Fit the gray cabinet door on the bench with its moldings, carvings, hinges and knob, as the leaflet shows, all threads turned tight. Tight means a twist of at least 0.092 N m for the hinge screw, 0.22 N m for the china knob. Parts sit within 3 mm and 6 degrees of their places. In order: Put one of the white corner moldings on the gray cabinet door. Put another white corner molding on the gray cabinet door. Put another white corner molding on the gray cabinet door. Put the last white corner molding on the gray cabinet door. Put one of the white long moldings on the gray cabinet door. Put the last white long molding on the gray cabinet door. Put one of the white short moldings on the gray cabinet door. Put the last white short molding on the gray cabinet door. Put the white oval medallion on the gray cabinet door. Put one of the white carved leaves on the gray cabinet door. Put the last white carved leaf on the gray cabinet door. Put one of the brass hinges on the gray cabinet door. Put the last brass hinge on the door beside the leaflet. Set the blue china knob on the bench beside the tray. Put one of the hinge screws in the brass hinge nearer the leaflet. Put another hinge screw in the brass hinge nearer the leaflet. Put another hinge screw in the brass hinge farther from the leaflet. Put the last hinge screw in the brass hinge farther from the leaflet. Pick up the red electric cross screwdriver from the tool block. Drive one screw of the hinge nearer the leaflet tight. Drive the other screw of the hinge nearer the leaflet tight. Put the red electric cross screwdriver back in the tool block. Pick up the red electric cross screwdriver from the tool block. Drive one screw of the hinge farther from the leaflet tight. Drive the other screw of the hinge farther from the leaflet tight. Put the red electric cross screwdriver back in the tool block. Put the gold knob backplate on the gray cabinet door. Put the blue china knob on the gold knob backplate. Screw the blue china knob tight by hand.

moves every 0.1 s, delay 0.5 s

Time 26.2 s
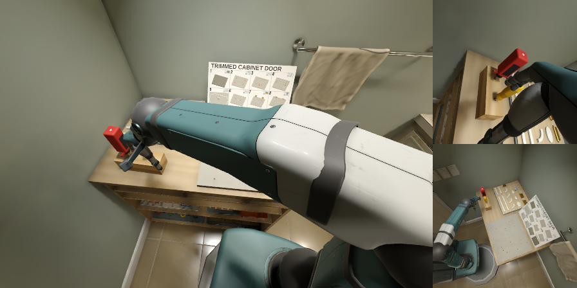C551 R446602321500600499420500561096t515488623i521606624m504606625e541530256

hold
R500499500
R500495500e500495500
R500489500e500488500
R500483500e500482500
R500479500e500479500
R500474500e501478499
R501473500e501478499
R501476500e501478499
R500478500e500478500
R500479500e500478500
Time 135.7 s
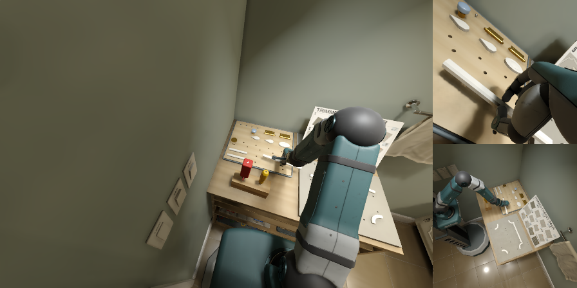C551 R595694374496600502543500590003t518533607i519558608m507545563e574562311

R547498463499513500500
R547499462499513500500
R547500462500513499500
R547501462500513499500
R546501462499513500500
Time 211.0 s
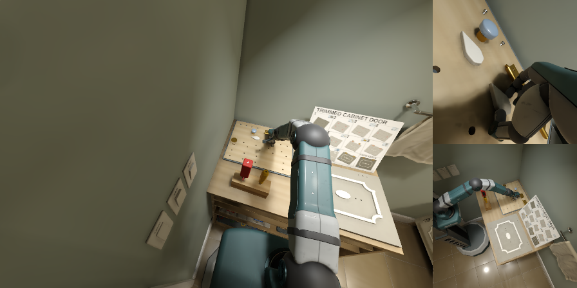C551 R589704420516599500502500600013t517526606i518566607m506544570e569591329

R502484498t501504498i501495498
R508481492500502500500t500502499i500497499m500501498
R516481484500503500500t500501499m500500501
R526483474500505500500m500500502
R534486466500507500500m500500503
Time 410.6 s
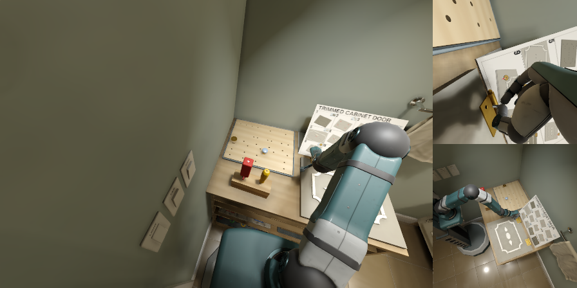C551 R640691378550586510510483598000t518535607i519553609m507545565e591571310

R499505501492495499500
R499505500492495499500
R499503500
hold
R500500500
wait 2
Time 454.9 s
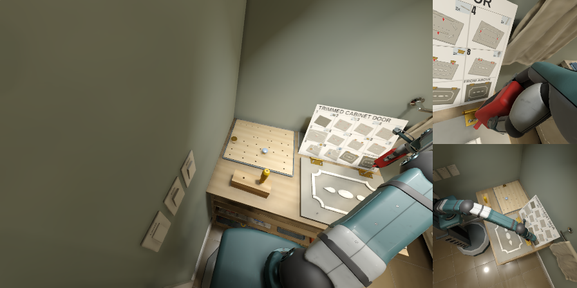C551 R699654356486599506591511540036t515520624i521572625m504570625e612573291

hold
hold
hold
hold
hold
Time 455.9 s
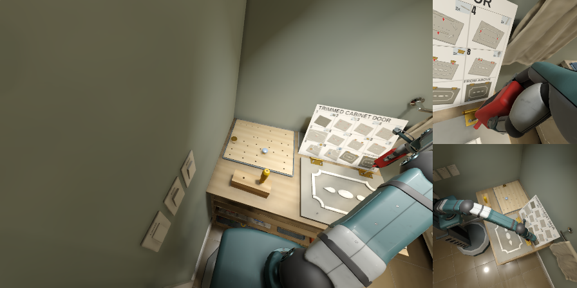C551 R699654356486599506591511540036t515520624i521572625m504570625e612573291

hold
hold
hold
hold
hold
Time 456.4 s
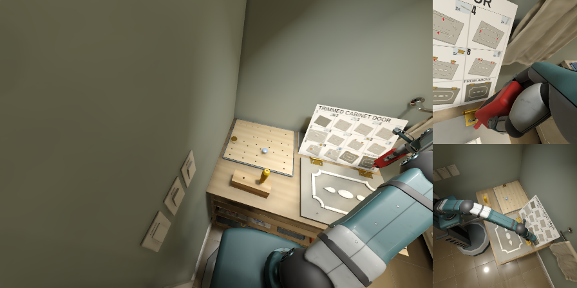C551 R699654356486599506591511540036t515520624i521572625m504570625e612573291

hold
hold
hold
Rt505542483i498474491m501484495
hold
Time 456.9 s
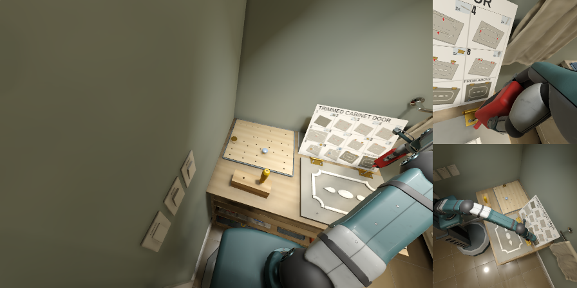C551 R699654356486599506591511540036t515520624i521572625m504570625e612573291

hold
hold
Ri501475492
hold
hold
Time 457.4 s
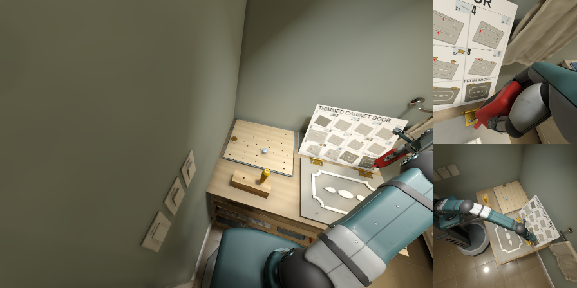C551 R699654356486599506591511540036t515520624i521572625m504570625e612573291

hold
hold
hold
hold
hold
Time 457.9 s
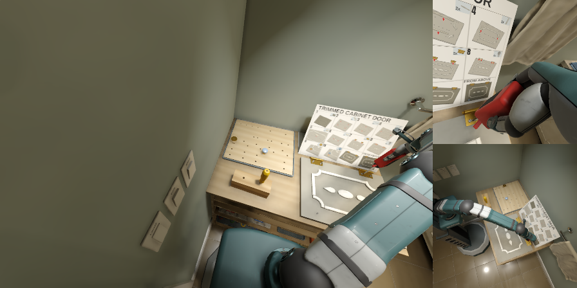C551 R699654356486599506591511540036t516520624i520572625m504570625e612573291

hold
hold
hold
Rt503542483
hold
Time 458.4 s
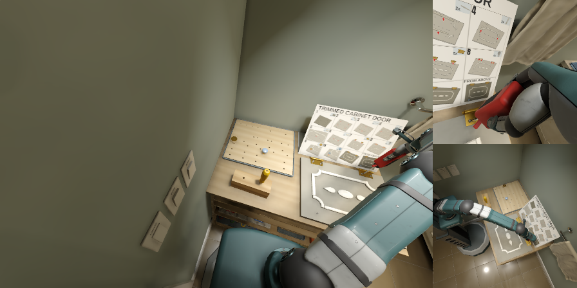C551 R699654356486599506591511540036t516520624i520572625m504570625e612573291

hold
hold
hold
hold
hold
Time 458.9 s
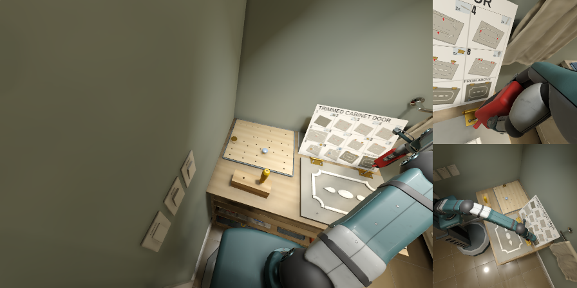C551 R699654356486599506591511540036t515520624i520572625m504570625e612573291

hold
hold
hold
hold
hold
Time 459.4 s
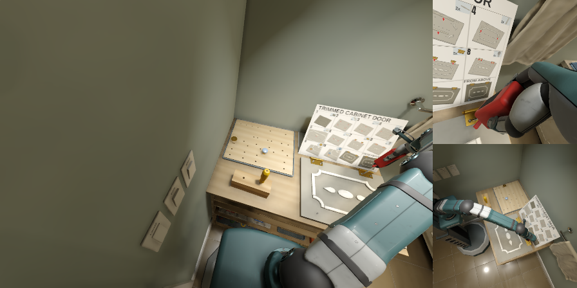C551 R699654356486599506591511540036t515520624i520572625m504570625e612573291

hold
hold
hold
hold
hold
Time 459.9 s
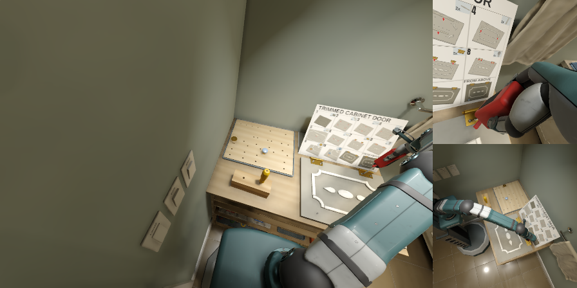C551 R699654356486599506591511540036t515520624i520572625m504570625e612573291

hold
hold
hold
hold
hold
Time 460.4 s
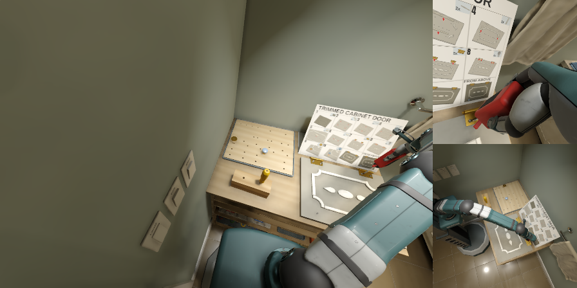C551 R699654356486599506591511540036t515520624i520572625m504570625e612573291

hold
hold
hold
hold
hold
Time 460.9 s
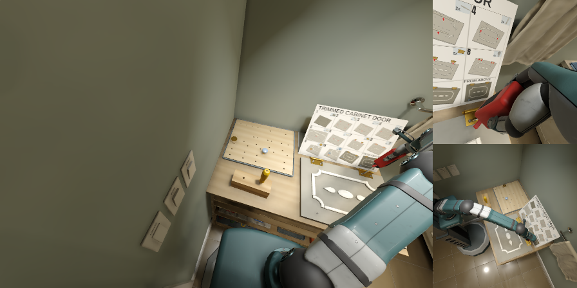C551 R699654356486599506591511540036t515520624i520572625m504570625e612573291

hold
hold
hold
hold
hold
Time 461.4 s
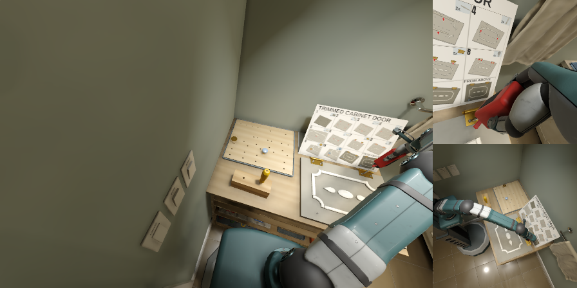C551 R699654356486599506591511540036t515520624i520572625m504570625e612573291

hold
hold
hold
hold
hold
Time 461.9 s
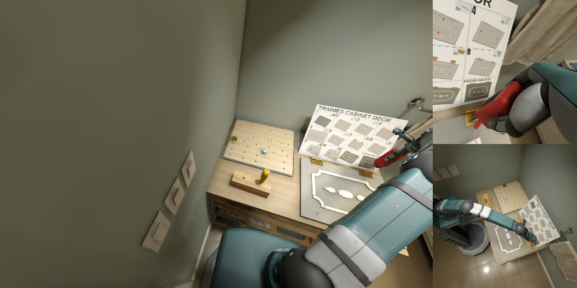C551 R699654356486599506591511540036t515520624i520572625m504570625e612573291

hold
hold
Rt502542483
hold
hold
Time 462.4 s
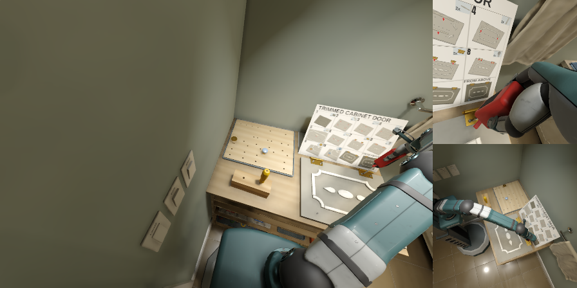C551 R699654356486599506591511540036t515520624i520572625m504570625e612573291

hold
hold
hold
hold
hold
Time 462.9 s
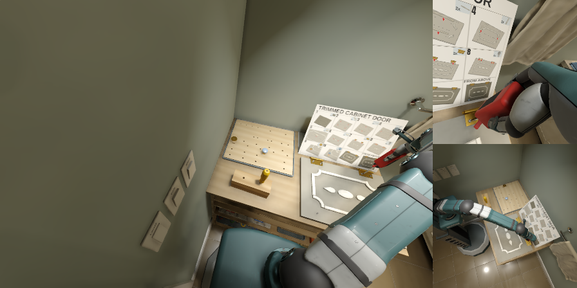C551 R699654356486599506591511540036t513520624i520572625m504571625e612573291

Rt506541484
hold
hold
hold
hold
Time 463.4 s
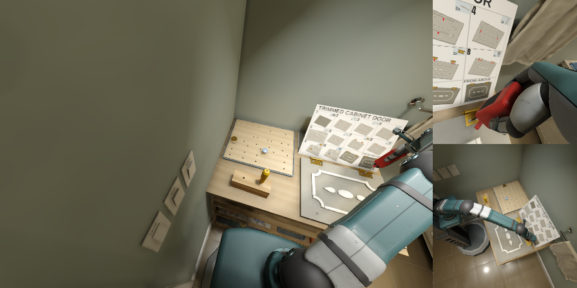C551 R699654356486599506591511540036t512521624i520572625m504571625e612573291

hold
Rt507541483m500483495
hold
hold
hold
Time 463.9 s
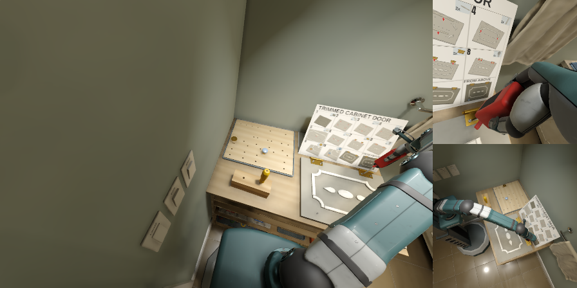C551 R699654356486599506591511540036t513521624i520572625m504571625e612573291

hold
hold
hold
hold
hold
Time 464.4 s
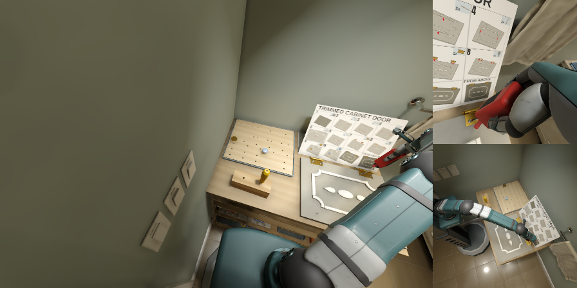C551 R699654356486599506591511540036t514520624i520572625m503570625e612573291

hold
hold
hold
hold
R498505500
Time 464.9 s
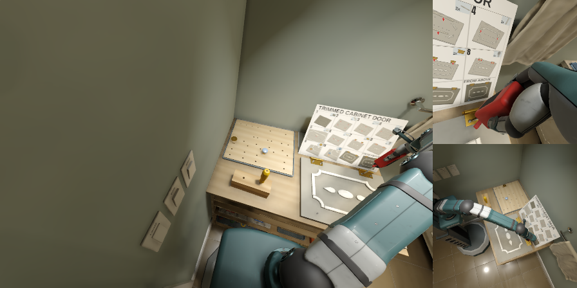C551 R699654356486599506591511540036t515520624i520572625m503570625e612573291

R498502500
R499500501
R500497501
R500492500
R500487500
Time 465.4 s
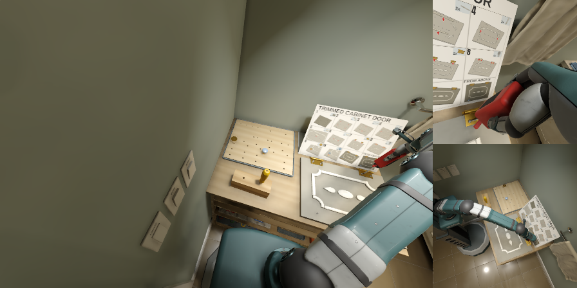C551 R699654356486599506591511540036t515520624i520572625m503570625e612573291

R500485500
R500486500
R500490500
hold
hold
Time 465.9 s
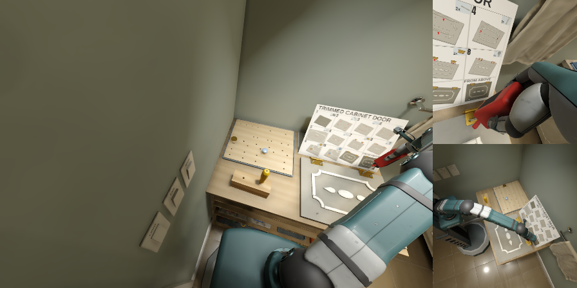C551 R699652356485599505591512540036t515521624i520573625m503571626e611573290

hold
R500501502499497499500
R501504504497493498500
R501508505496492498500t504541484
R501511505496492498500
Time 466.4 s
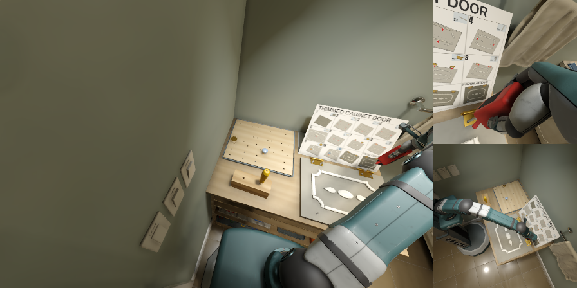C551 R699647356485599505591512540036t515521624i520573625m503571626e611572290

R501508503
hold
hold
hold
R496499501500498499500
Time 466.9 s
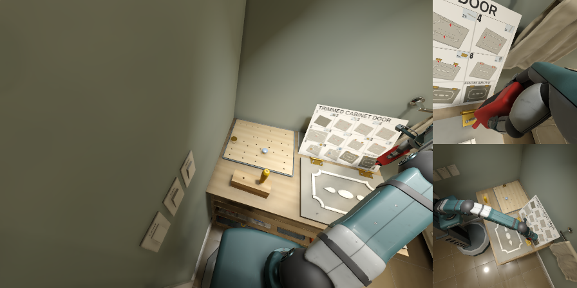C551 R699650357487599500587512548036t515521624i520573625m503571626e611574291

R492499502499497498500
R493499501
R497499500500499499500
R500502500
R500502500
R500503500
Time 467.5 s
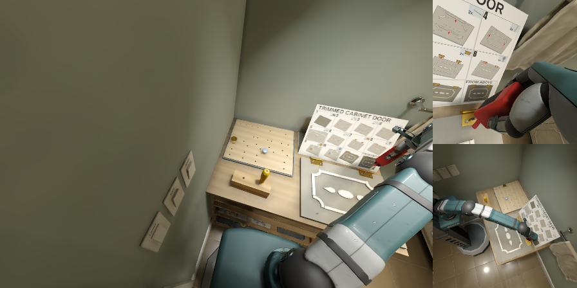C551 R699652358489599498585511551036t515521624i520573625m503571626e611575292

R500502500
R500502500
R500502500
R499502500
R499503499
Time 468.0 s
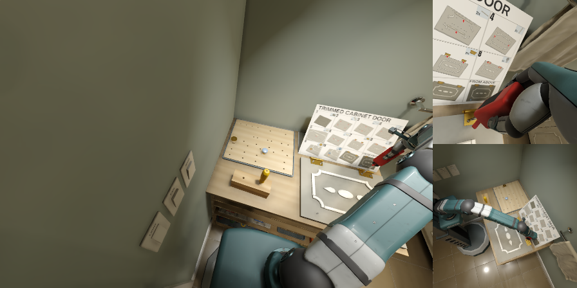C551 R698653358490599497584510553036t515521624i520573625m503571626e611574292

R500504500
hold
hold
R499505500
hold
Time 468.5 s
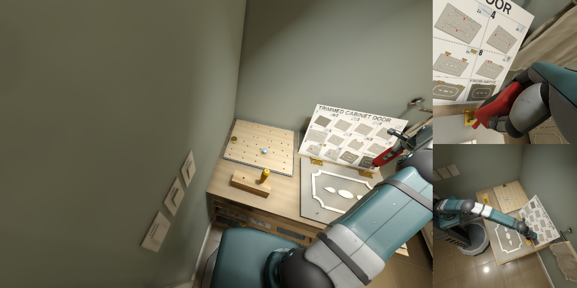C551 R698654358490599498584510553036t515521624i520573625m503571626e611574292

hold
hold
R500504499
Rt507541484m501482493
hold
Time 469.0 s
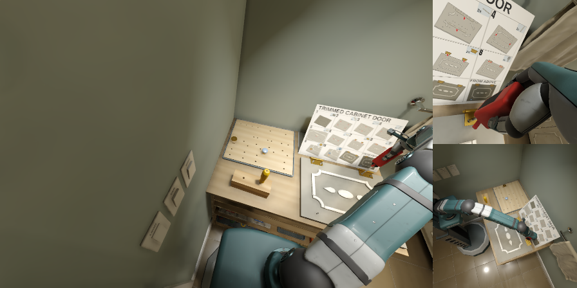C551 R698654358490599498584510553036t514521624i520573625m503571626e611575292

Rm500480493
Rt516540485m500479492
Rt521540485i499479492
hold
Rt526541485i498481494m499478493
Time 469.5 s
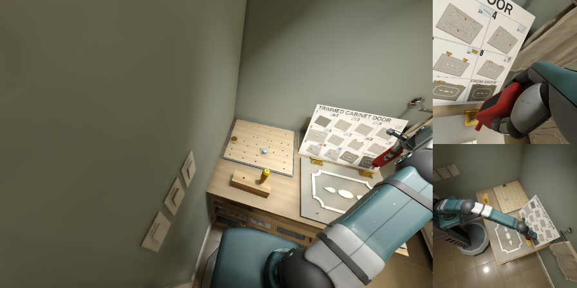C551 R698654359490600498584509553035t506522623i521571625m504573626e611575293

Rt528541484m498478492
hold
Rt530542483i499481493
hold
Rt530543483
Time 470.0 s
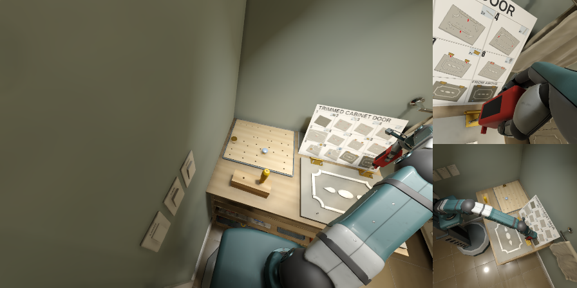C551 R697655360491600497584509554033t498522621i522567624m506573625e611575293

hold
hold
R503500494
R503498494500502501500t529543482i498480493
R502497497498499500500
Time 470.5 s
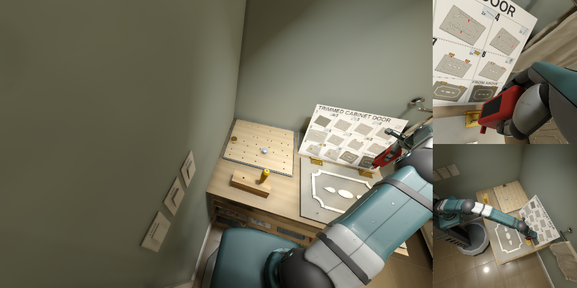C551 R697654360491600497583509554034t500522622i522568625m505573626e611575293

R499497499497495499500
R498497501497493498500
R497497500497493498500
R497497500497493497500i498478492m500480493
R497497500496492497500
